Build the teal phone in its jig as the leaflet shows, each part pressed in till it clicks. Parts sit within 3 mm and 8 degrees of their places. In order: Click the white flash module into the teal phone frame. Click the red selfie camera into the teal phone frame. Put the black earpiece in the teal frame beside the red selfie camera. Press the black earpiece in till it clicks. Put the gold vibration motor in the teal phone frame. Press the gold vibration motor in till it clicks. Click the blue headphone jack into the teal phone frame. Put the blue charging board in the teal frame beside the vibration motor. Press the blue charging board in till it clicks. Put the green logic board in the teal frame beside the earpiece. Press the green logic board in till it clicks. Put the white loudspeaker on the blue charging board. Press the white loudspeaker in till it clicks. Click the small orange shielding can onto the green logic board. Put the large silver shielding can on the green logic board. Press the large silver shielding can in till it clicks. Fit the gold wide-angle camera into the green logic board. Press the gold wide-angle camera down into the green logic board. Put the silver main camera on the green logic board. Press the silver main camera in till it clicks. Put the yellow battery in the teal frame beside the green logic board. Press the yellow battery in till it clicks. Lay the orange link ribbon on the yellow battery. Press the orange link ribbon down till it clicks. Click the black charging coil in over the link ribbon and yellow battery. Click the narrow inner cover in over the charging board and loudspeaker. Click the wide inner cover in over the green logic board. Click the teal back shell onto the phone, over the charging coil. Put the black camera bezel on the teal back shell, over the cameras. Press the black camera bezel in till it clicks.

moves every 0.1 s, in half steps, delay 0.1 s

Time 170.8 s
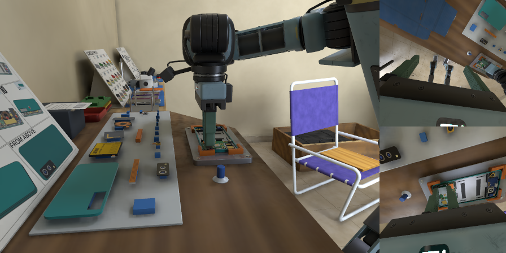C517 R511550383501600500492500600020e522505459 L524488308500600500466500594110e573463257

R500504502
R500504502
R500504500500500502500
R500504500
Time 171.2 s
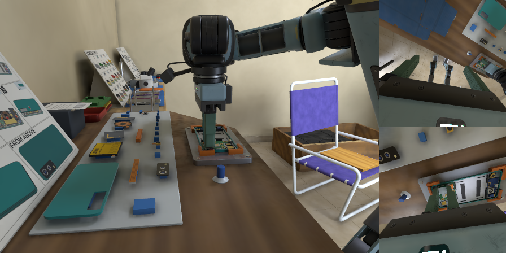C517 R511551384501600500492500600020e522505459 L524488308500600500466500594110e573463257

hold
R500502500
hold
hold
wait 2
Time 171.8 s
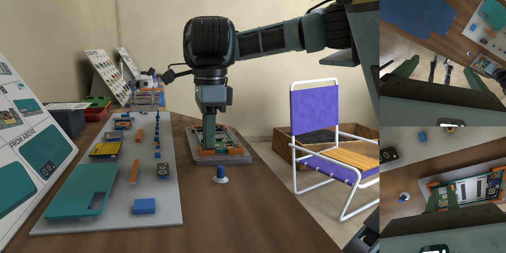C517 R511551384500600500492500600020e522505459 L524488308500600500466500594110e573463257

hold
hold
hold
R500500500500500500505
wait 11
R500498500
hold
